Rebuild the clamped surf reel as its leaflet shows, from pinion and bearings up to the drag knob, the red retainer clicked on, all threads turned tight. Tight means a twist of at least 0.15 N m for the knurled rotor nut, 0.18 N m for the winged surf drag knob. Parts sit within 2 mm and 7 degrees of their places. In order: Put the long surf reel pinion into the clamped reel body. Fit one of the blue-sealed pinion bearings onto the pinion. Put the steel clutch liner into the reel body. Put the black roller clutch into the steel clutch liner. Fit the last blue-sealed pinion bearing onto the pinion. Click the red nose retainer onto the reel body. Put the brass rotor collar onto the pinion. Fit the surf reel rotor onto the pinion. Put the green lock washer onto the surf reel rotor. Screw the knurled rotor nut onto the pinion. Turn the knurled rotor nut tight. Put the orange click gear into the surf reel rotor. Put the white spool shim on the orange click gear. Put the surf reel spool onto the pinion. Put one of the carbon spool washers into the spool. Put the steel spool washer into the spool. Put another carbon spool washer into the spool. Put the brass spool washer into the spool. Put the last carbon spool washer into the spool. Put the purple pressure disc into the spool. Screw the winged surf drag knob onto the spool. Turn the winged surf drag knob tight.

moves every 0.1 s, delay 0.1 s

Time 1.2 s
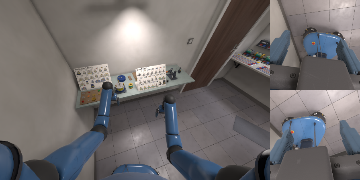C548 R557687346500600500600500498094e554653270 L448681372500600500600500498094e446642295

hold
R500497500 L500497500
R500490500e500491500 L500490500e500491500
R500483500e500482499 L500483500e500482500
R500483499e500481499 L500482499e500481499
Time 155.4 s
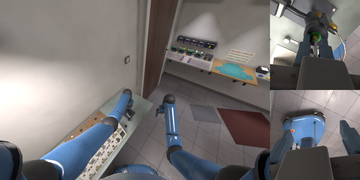C548 R557687346500600500600500498094e554653270 L483707379500600500596500474020e462632303

L500500500500500500510
L500500500500500500507
hold
hold
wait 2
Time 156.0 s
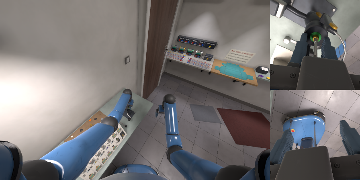C548 R557687346500600500600500498094e554653270 L483707379500600500596500474030e462632304

hold
hold
L501498504500500500503
L502495508
L501490506
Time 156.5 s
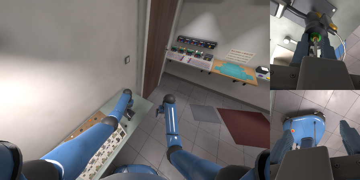C548 R557687346500600500600500498094e554653270 L483707380500600500596500474027e462631305

L500486501
L500475500
L500465500
L500463499
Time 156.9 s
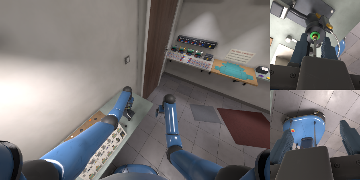C548 R557687346500600500600500498094e554653270 L483700381500600500596500474030e462631305

L497468498
L486478498500498500500
L473490498500494500500
L458500496500484500500
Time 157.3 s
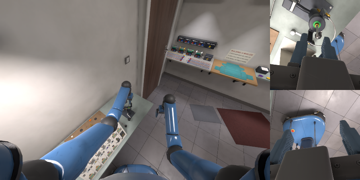C548 R557687346500600500600500498094e554653270 L480686381500600500597500475030e460633303

L446507495500475500500
L441514494500468500500
L440520494500463500500
L440525493499462500500
